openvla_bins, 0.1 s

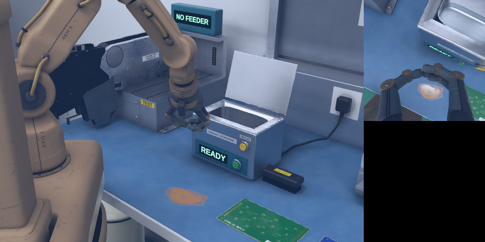R 18 14 1037, 10 66 74, 97 10 -22, 3, tips 0 -10 108, 10 3 108, -10 11 109. Camera 1436, 0 -91 -41

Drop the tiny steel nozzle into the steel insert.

137 121 130 129 140 135 0 128 128 128 128 128 128 128 128 128
